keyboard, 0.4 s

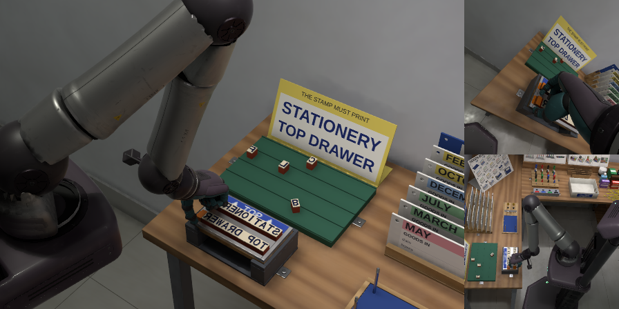R -88 1023 965, 0 100 0, 60 0 80, 18, tips 15 23 125, 15 70 125, 6 44 74, -10 40 66, -21 39 60. Base. Camera 1087, -2 67 74, 100 3 0

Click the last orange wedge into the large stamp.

> x11 thumb 0 8 0 index 0 -8 0
